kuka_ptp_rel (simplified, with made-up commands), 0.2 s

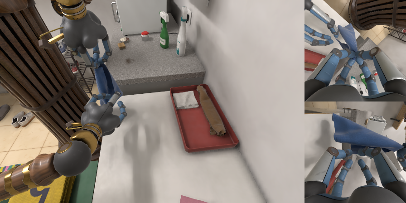R joints 73 64 -91 112 133 -69 -39, 528 -129 996, -22 93 -30, 50 37 78, 32, tips 0 -26 179, 26 0 179, 0 26 179, -26 0 179. L joints 11 114 -88 104 125 -99 114, 464 -73 1141, -18 23 -96, -93 -36 8, 6, tips 0 14 175, 12 -1 174, -1 -12 174, -10 3 173. Torso joints 260. Base. Camera 834 -444 1419, -26 62 -74, 94 33 -5

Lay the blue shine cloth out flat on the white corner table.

R: PTP_REL {A1 -0.20, A2 -0.34, A3 -0.31, A4 0.38, A5 -0.55, A6 0.56, A7 0.27}
R: GRIP(32.0)
L: GRIP(0.0)
